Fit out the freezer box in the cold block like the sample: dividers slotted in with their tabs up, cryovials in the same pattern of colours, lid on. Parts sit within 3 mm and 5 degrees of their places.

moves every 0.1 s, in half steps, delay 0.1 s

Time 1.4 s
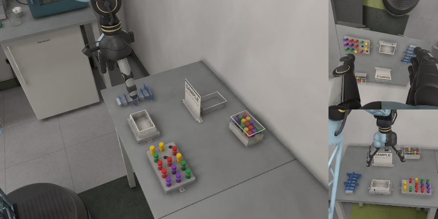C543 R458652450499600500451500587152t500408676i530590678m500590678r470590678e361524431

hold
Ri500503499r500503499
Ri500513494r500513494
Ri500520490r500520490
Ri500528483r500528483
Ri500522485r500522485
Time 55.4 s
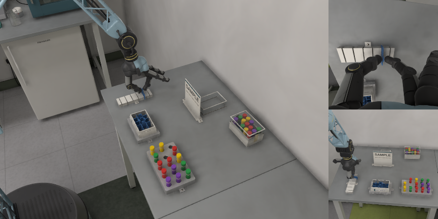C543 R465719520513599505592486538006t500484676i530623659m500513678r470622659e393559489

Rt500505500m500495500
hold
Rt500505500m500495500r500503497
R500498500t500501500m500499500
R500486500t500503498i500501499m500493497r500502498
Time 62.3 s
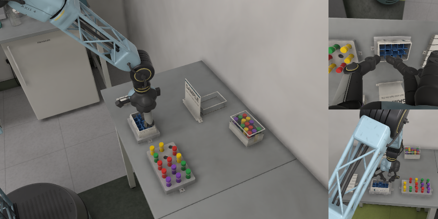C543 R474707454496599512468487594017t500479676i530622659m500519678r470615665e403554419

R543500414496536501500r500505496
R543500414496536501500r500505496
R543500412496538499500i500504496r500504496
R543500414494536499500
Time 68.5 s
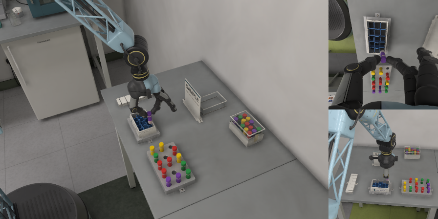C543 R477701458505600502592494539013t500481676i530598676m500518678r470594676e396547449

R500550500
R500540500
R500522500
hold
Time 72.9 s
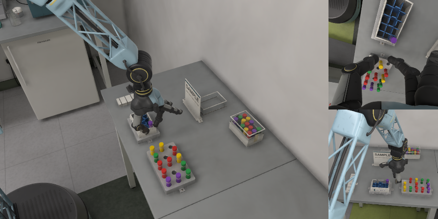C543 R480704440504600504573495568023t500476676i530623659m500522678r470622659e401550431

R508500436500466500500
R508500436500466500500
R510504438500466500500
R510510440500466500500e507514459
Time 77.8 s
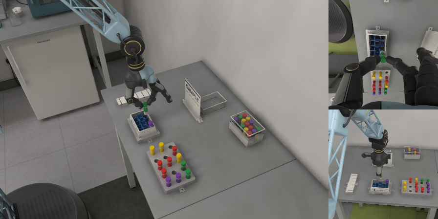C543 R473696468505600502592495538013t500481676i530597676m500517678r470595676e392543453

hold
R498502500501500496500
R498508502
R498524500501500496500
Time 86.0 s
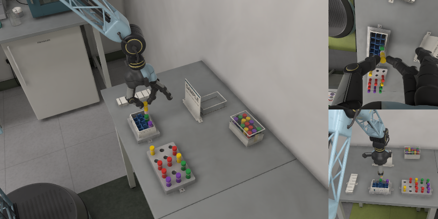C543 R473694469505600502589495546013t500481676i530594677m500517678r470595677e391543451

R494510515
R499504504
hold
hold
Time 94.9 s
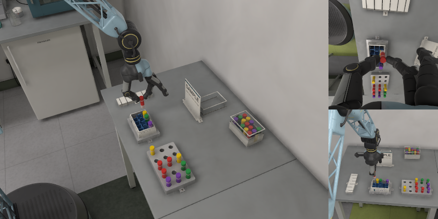C543 R469696478505600502592495538013t500480676i530597676m500516678r470595676e390542455

hold
hold
R500520500
R500540500
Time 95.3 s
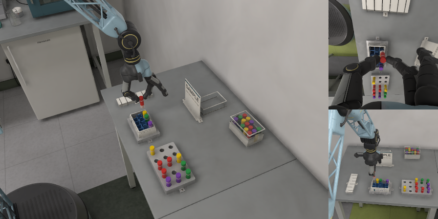C543 R469696478505600502592495539013t500480676i530597676m500516678r470595676e390543456

R500556500502502500500
R500560500
R500554500
R500544502
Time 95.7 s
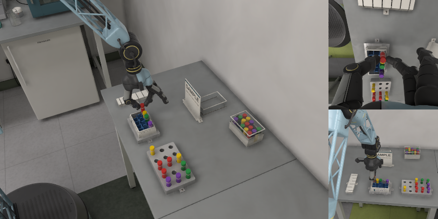C543 R469708478505600503592495538013t500480676i530597676m500516678r470595676e396548457

R500526502
hold
hold
hold
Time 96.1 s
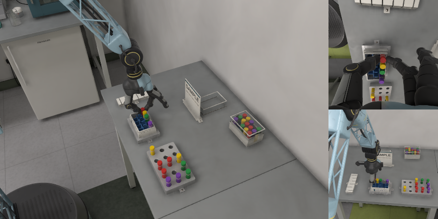C543 R469713479505600503592494538013t500480676i530597676m500516678r470595676e399551458

Rt500506498m500491497
Rt500502499m500497499
Rt500499500m500501500
hold
Rt500499500
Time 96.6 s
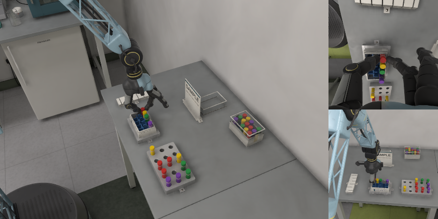C543 R469713479505600503592494538016t500479676i530597676m500518679r470595676e399551458

Rt500499500m500501500
Rt500497500m500503500
Rt500496500m500504500
Rt500497500i500506497r500507497
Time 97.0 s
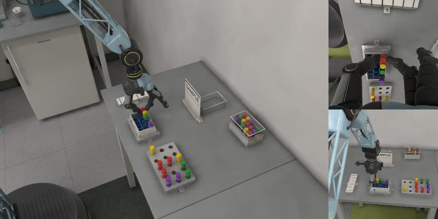C543 R469713479505600503592494538019t500477676i530597676m500520679r470595676e399551458

Rt500499500i500516491r500517491
Ri500516490r500522486
Ri500513491r500519487
Rr500513490
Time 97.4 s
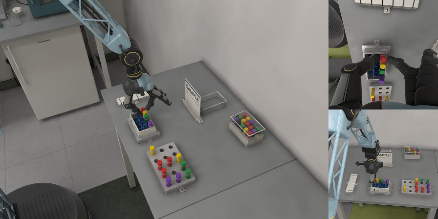C543 R469713479505600503592494538024t500475676i530612668m500522679r470613666e399551458

Ri500508494r500508494
Rr500504496
R500496500r500502498
R500480500i500505496r500502498
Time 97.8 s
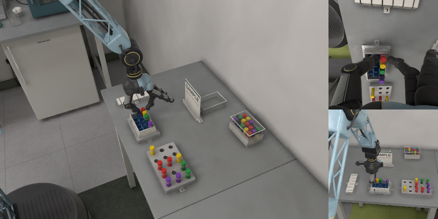C543 R469712479505600503592494538024t500475676i530617663m500522679r470622659e399551458

R501464496500498500500i500505495
R510460472500490500500i500505495
R521470445500482500500i500505496
R536484419500472500500i500503497
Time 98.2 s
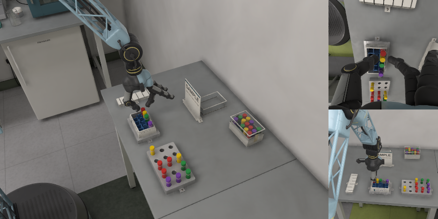C543 R470706475505600503590494542024t500475676i530619662m500522679r470623659e397548455

R540494402500466500500
R542500394500464500500i500505496
R544500391500464500500i500505496
R542500392498464500500
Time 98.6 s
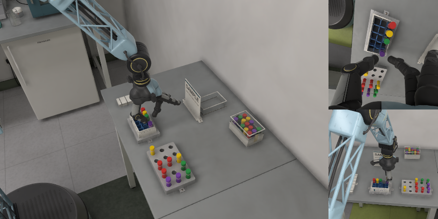C543 R479704455505600504578494563024t500475676i530620661m500522679r470623659e400549440

R544500393498464500500i500504497
R544500393500464500500
R542502394500464500500
R543502396500464498500
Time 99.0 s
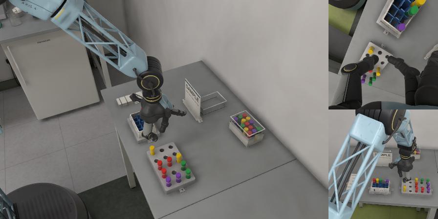C543 R488705432503600505558495581024t500475676i530624658m500522679r470623659e404554423

R540506404500466498500
R529518430498476500500
R517528459498486500500
R506522485
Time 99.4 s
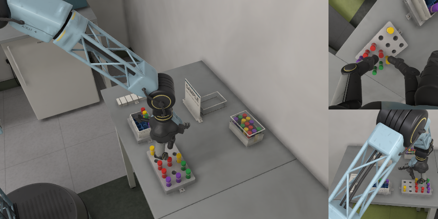C543 R495707415502600505539495592024t500475676i530624658m500522679r470623659e407561408

hold
hold
hold
hold
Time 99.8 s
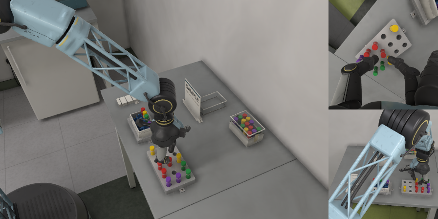C543 R495709413502600505538495592024t500475676i530624658m500522679r470623659e408563407

hold
R500512500
R500526502
R500534502
R500528500
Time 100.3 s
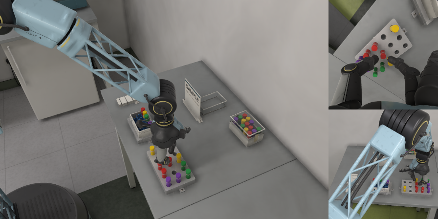C543 R495711414502600505539495592024t500475676i530624658m500522679r470623659e409564407

R500516500
hold
hold
Rt500502500m500497500r500502498
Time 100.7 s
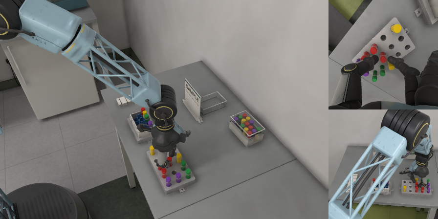C543 R495715414502600505539495592024t500475676i530624658m500522679r470623659e411567407

Rt500505500m500494500
Rt500505500
Rt500505500m500494500
Rt500501500m500498499
Rt500503499i500500499m500494498r500502498
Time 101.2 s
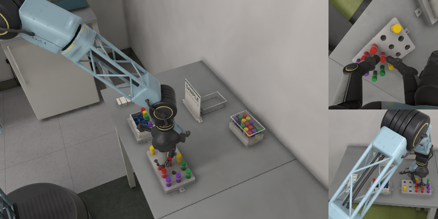C543 R495715414502600505539495592015t500479676i530624658m500518679r470622660e411567407

Rt500505498i500497503m500489496r500499501
Rt500508497i500493506m500487495r500494505
R498498500i500492507r500492506
R500486500t500509497i500491507m500487495r500491507
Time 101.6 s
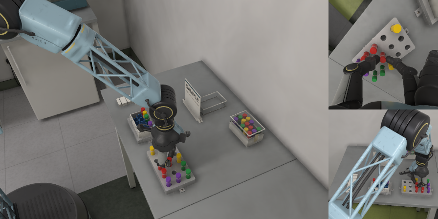C543 R495715414502600505539495592013t500480676i530620661m500516678r470620661e411567407

R500470500i500492506r500492505
R500446500r500493505
R498428502
R490416513500508500500t500508497i500498501r500494504
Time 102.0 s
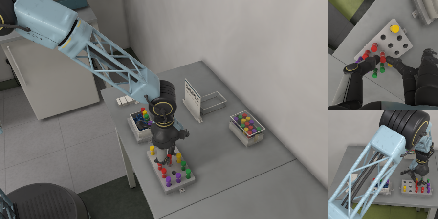C543 R495710414502600504538495592013t500480676i530610669m500516678r470609669e408563407

R480418529500516500500r500498501
R468444547500526500500
R457476560502534502500i500497502r500499500
R454496567502536502500i500495503r500497501
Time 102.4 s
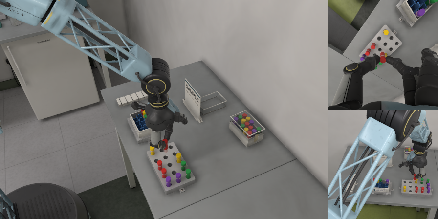C543 R491694419503600504548495587013t500480676i530608670m500516678r470605672e400552413

R454500565500536502500r500496502
R454498565500536500500i500498501r500495502
R454498565500536500500i500498501r500495503
R454500565500536502500
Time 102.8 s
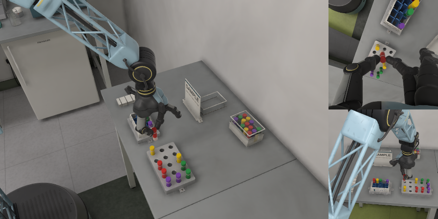C543 R482694433504600504570494572013t500480676i530603673m500516678r470601673e395546424

R454500565500536502500i500498501r500496502
R454502565500536500500i500498501r500499500
R456502562500534500500
R466510549500526502500i500498501r500499500
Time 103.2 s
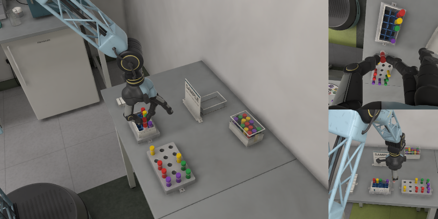C543 R472694446505600503586494551013t500480676i530602674m500516678r470596676e390541435

R480514531500516502500
R490512513
R497504504500502500500
hold
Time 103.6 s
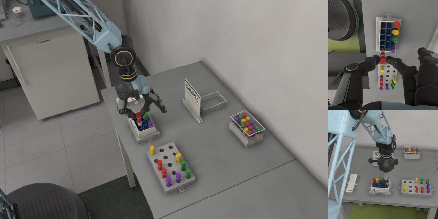C543 R467696454505600502592495538013t500480676i530600674m500516678r470595676e389540441

hold
R500502500502500500500
R500508502
R500522502
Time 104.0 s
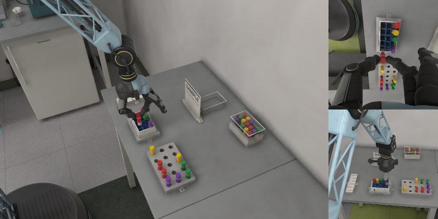C543 R467696454505600502592495538013t500480676i530600675m500516678r470595676e390540441

R500536502
R500548500
R500552500
R500546500
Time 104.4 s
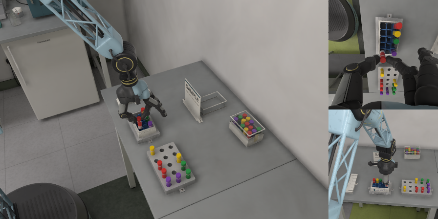C543 R467703454505600503592495538013t500480676i530600675m500516678r470595676e394543441

R500534500
R500518500
hold
hold
